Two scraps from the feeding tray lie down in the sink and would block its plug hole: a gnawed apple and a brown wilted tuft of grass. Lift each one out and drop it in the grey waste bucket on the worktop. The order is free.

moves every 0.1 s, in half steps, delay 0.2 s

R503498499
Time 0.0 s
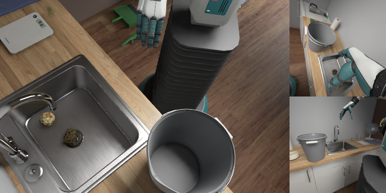C562 R519652388500600500492500400096t515488623i521606624m504606625r487607622l472604602e497607488

hold
R500498496502504496500
R498500490502508492500
R494504484504514487500
R490506480507520481500
R485510475508526475500
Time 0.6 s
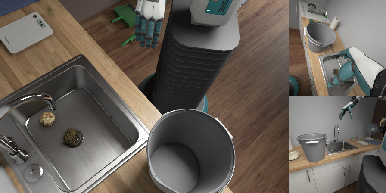C562 R518653387504600501488501401096t515488623i521606624m504606625r487607622l472604602e497607487

R482514473509532471500
R475518468511538468500
R471522464515544465500
R464528460519550460500
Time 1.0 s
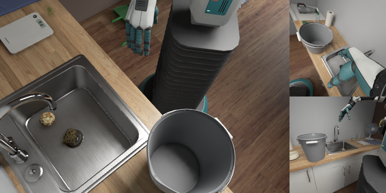C562 R515655382524597504469512406096t515488623i521606624m504606625r487607622l472604602e493609481

R456536461520556459500
R450544461523562458500
R443552462525566457500
R434560466529570458500
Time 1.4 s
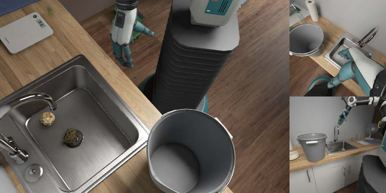C562 R507662374553585502443537426096t515488623i521606624m504606625r487607622l472604602e486614472

R427570472532574460500
R424576479533578463500
R419586488535580464500
R415592497539582465500
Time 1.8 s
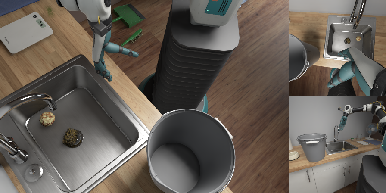C562 R493675366574566485433569473096t515488623i521606624m504606625r487607622l472604602e479624462

R413596509542580469500
R414600521542580473500
R417600534543580476500
R418598545543578479500
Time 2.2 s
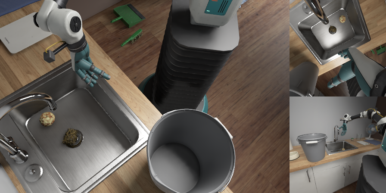C562 R474696365572555458454583531096t515488623i521606624m504606625r487607622l472604602e472636456

R423594554542574482500
R430588562540570486500
R439578566538564490500
R446570567536558490500
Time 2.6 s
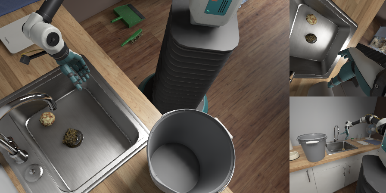C562 R456717374551562441496571570096t515488623i521606624m504606625r487607622l472604602e468649454

R453560566533552491500
R462550561529546494500
R470540554526538497500
R478532547521530497500
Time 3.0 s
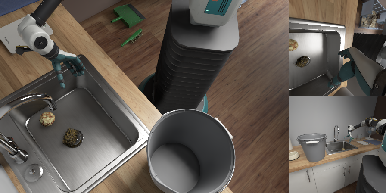C562 R443733388531574441532550580096t515488623i521606624m504606625r487607622l472604602e465658456

R484522539516524499500
R491512527512516499500
R498504514
R504498506502502501500
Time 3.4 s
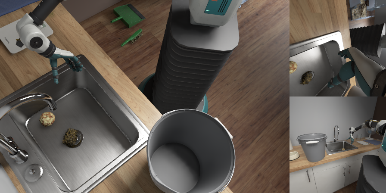C562 R437740397521582446550538578096t515488623i521606624m504606625r487607622l472604602e464662458

hold
hold
R504496502
hold
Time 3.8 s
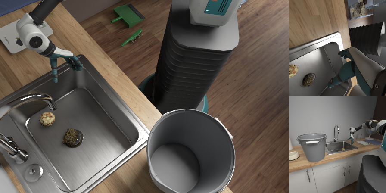C562 R437741398520583447552537577096t515488623i521606624m504606625r487607622l472604602e464663459

R503498499498502499500
R505500494494506499500
R504502487491512500500
R504506482487518500500
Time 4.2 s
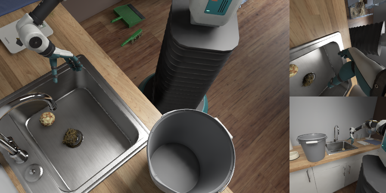C562 R437741397520582446552538576096t515488623i521606624m504606625r487607622l472604602e464663458

R503508475483524498500
R502508468479528497500
R501506461478534496500
R501506456475542492500
